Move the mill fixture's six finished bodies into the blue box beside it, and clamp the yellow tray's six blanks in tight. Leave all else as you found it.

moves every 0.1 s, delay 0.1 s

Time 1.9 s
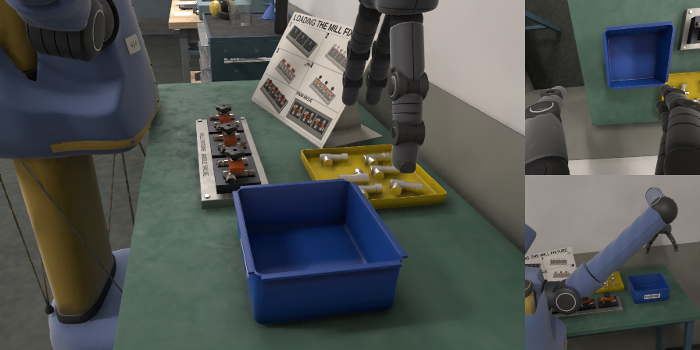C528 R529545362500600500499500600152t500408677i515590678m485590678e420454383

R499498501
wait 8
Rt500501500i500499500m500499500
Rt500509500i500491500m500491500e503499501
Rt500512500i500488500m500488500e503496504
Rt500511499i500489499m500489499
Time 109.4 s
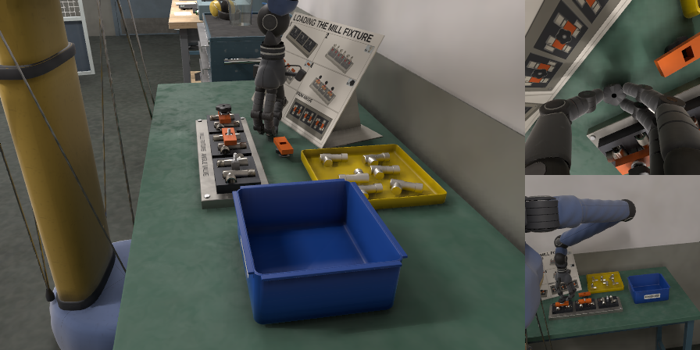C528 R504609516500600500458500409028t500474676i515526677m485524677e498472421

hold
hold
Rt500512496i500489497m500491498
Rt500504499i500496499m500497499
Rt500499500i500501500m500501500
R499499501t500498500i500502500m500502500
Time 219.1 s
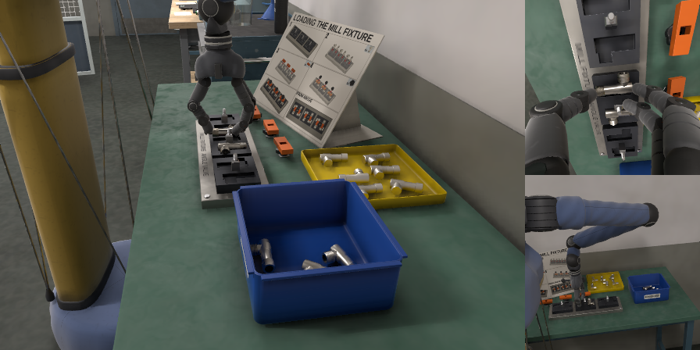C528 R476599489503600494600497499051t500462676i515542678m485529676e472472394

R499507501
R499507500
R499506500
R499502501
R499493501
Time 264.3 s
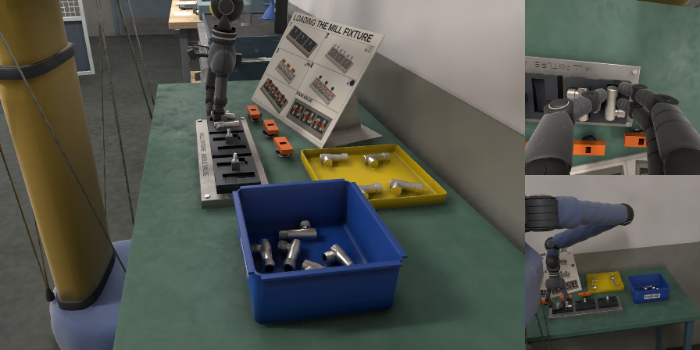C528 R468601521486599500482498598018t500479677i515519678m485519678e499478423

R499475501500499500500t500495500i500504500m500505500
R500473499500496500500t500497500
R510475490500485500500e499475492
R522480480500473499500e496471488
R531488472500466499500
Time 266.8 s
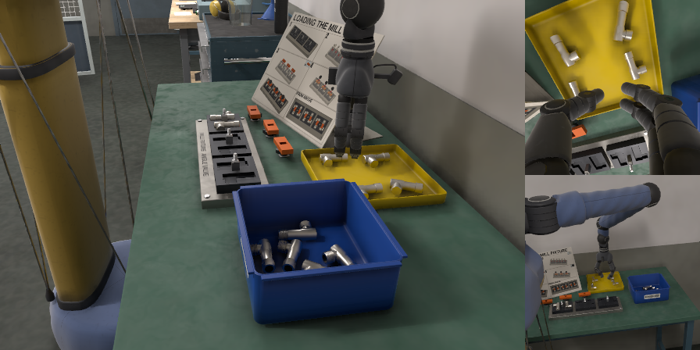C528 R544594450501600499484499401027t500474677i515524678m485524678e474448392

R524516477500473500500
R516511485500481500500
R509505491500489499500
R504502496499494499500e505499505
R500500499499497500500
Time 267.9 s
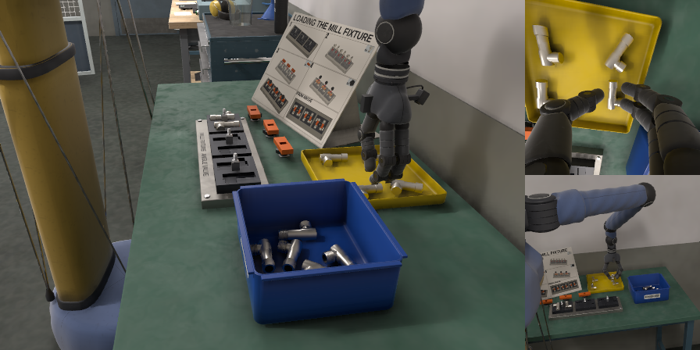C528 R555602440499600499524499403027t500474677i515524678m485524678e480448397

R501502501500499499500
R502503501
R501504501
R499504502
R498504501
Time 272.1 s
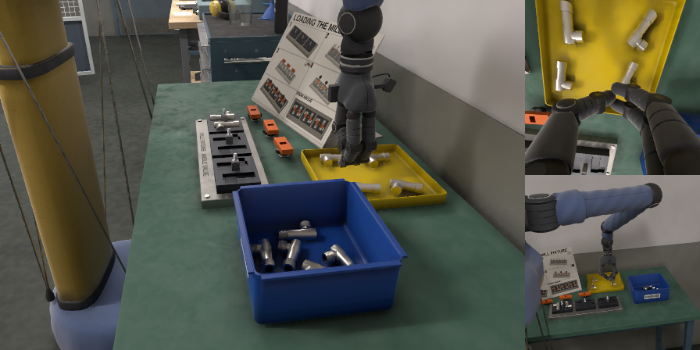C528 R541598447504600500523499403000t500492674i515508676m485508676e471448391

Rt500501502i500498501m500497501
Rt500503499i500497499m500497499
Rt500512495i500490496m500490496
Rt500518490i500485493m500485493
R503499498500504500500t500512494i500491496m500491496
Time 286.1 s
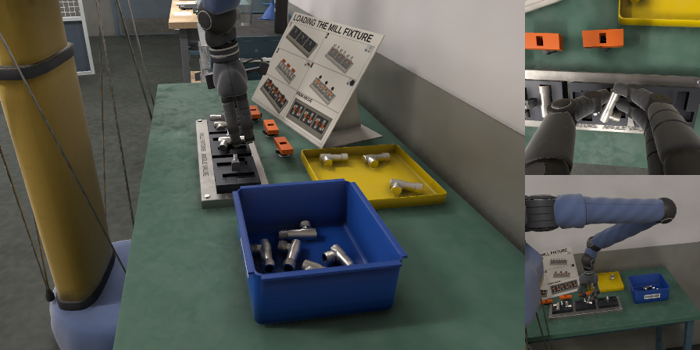C528 R486599476516598507513504401007t500484675i515511677m485517677e447461378

R494498500
R494499500
hold
hold
R499494501
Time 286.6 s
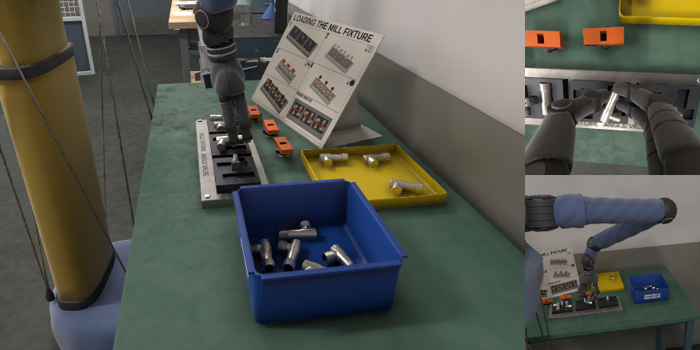C528 R485599476517598506513504401007t500484675i515510677m485517677e446461377

R500489501
R502488501
R502491501500500500500
R501494501
R500497501
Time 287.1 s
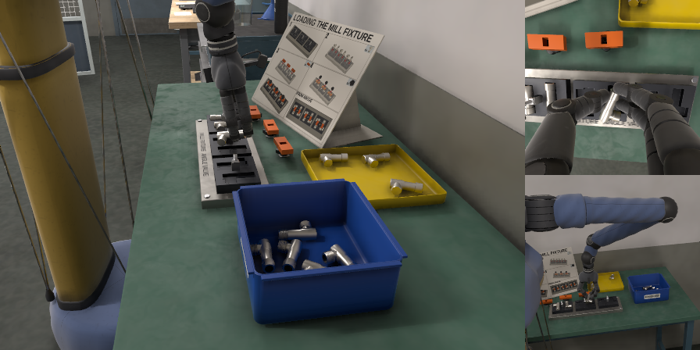C528 R486595476516598507513504401007t500484675i515510677m485517677e445459377

hold
hold
hold
R499499502
R500500503502499501500
R501501503
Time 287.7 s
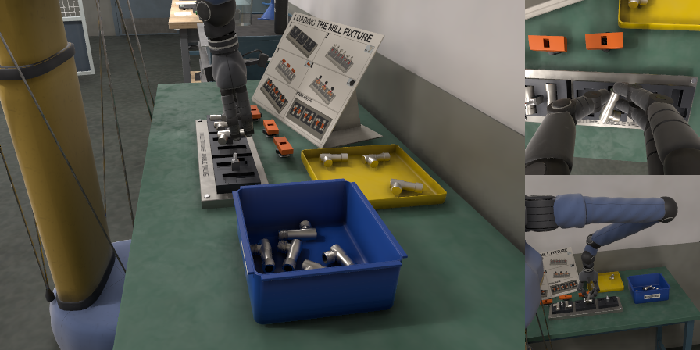C528 R486595476516598507513505401007t500484675i515510677m485517677e446459377

R501502502501500501500
R500502502501500501500
R499503502
R499503501
R499496501
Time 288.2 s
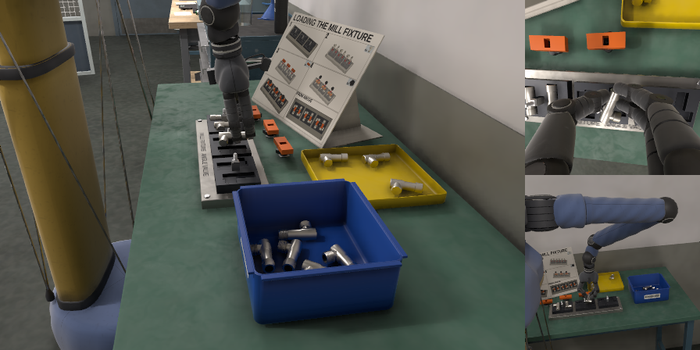C528 R487597477514598510514507401007t500484675i515511677m485517677e445460377

Rm500474488
hold
hold
hold
hold
R497498501
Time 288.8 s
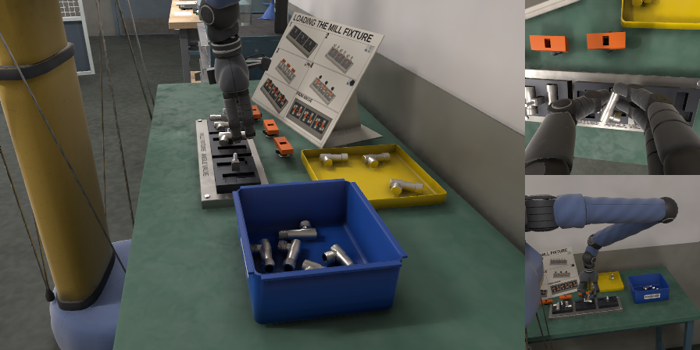C528 R487597477515598510514507401007t500485675i515511677m485517677e445460377

R495498501
R494499501
R494499501
R496498501
hold
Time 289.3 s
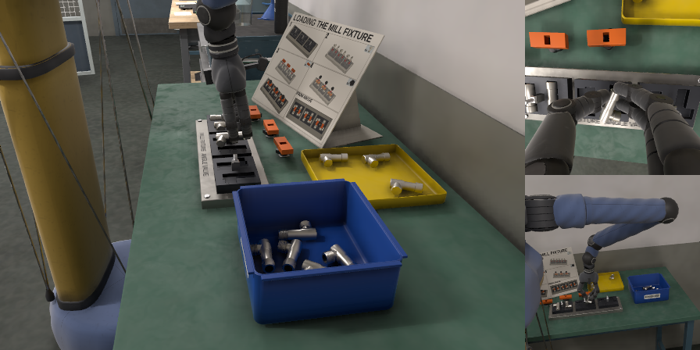C528 R485597477515598509514507401007t500484675i515511677m485517677e444460376

R499498501
hold
R499497501
R499490501
R500482501
R504478499499500500500
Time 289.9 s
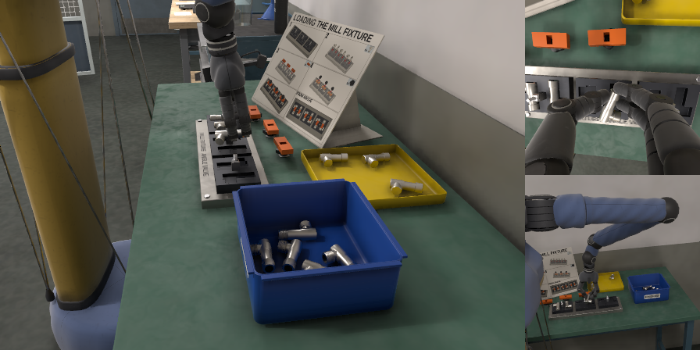C528 R485594477515598510514508401007t500484675i515511677m485517677e443459376

R512479497499500501500
R528487492498500502500
R543494487497499503500e520492509
R552498485496499504500e528492512
R555498485496500503500e529493514
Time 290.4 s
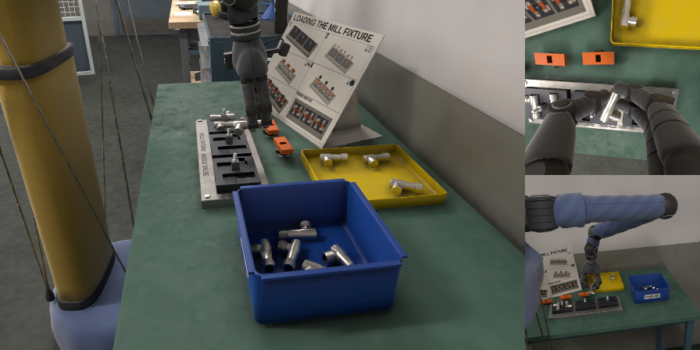C528 R499588472512599507515505401007t500484675i515511677m485517677e447455377

R555500485496500503500e529495514
R553502484496500503500t500519491i500495498e530496516
R553506484496500503500
R552510484496500502500
R552514485496500502500
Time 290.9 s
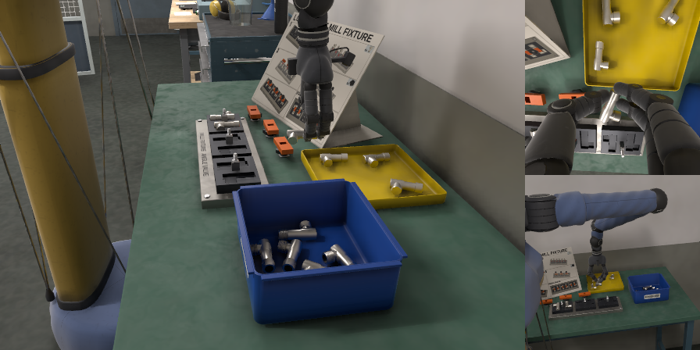C528 R528591463505600501515500401007t500484675i515511677m485517677e463453386

R551514485496500502500
R548513486496500502500e533506526
R542513487497500502500e530506525
R529514492e523507520
R514516496498499500500e512510512
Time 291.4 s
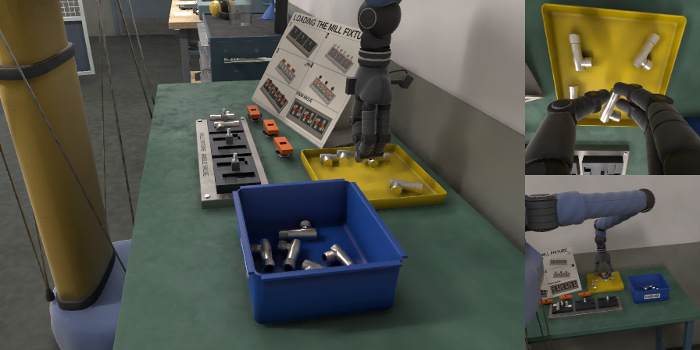C528 R553599455500600496515496401007t500484675i515511677m485517677e480456398

R503516499e507512508
R500514500e505510506
R499510501
R499505501
R498502501
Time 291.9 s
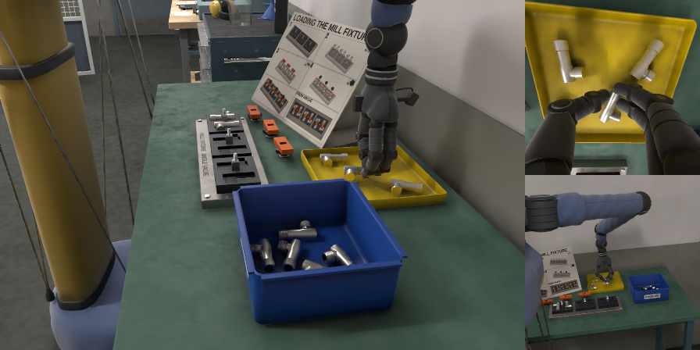C528 R555607454500600495516495401007t500484675i515511677m485517677e484460402

hold
hold
hold
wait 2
R499500502
R499502502
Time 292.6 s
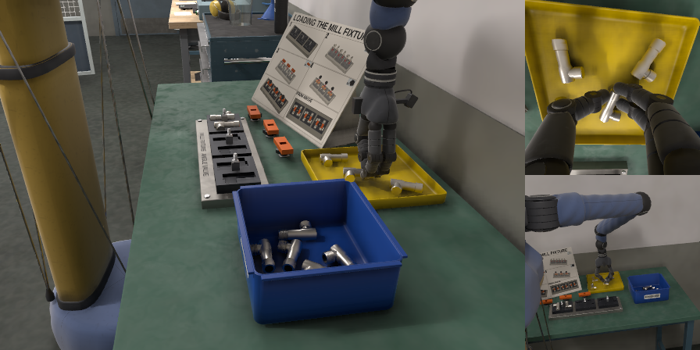C528 R555608454501600495516495401007t500484675i515511677m485517677e484460402

R499502501
R500502500
R499502501
R499503501t500515493i500496499m500480491
R499498501t500505498i500499500m500493498
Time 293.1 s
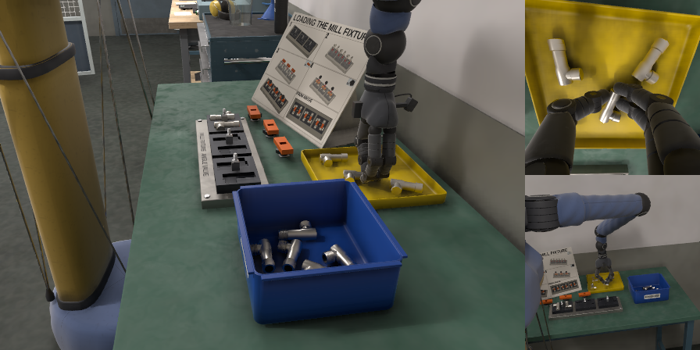C528 R555610454501600495515495401007t500485675i515511677m485517677e485462403

Rt500499500i500501500m500501500
Rt500498500i500502500m500502500
Rt500497500i500504500m500503500
Rt500496500i500504500m500503500
Rt500492501i500511501m500506500
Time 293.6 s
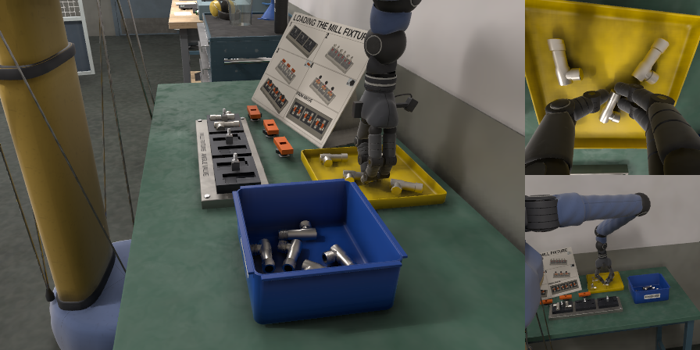C528 R555610454500600495516495401012t500482675i515513677m485520678e485462403

Rt500491501i500511501m500504500
Rt500491501i500507500m500502500
Rt500493501i500502500
Rt500495501
R499499501
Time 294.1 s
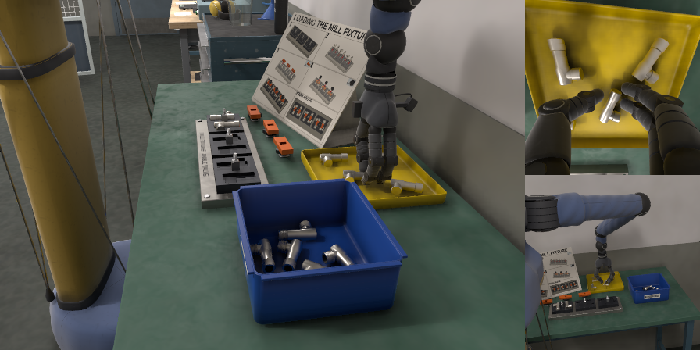C528 R555610454501600495515495401029t500473676i515524678m485525678e485461403

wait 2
R499496501500504500500t500497501
R498494501501508500500t500497502
R498494500502510500500t500501501
R498496500502511500500t500504500
R497498499501511500500t500504499
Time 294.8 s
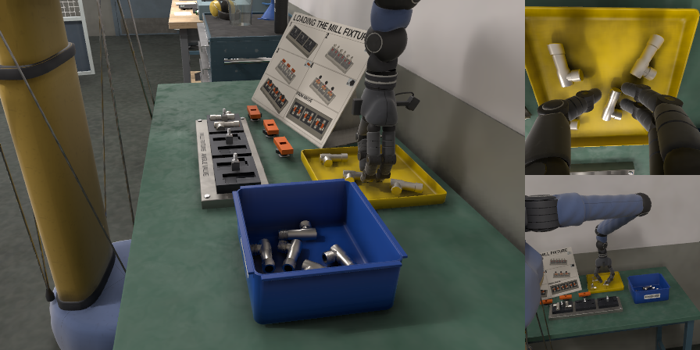C528 R555609454500600496506496400031t500470678i515524678m485525678e483462402

R497499499501511500500
R497499500501510500500
R498498500502509500500
R498498500501507500500
R498498500501505500500
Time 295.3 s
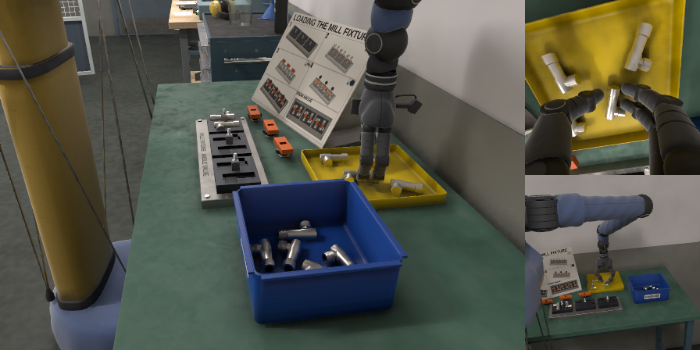C528 R554609453499600499487499401028t500474677i515524678m485525678e481463400

hold
R499498501500501499500
hold
hold
hold
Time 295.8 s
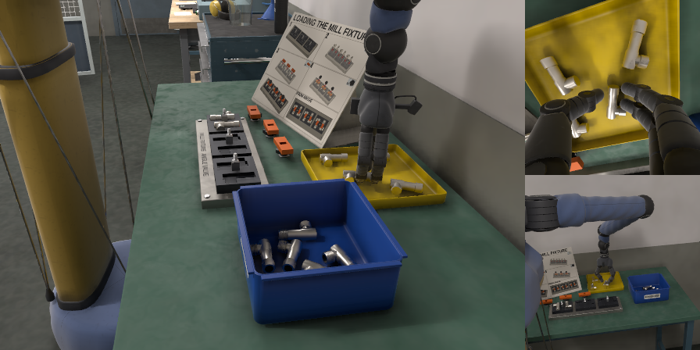C528 R554609453500600500482500402028t500474677i515524678m485525678e480463399

R499500501
R499502501
R499503501
R499503501
R499503501
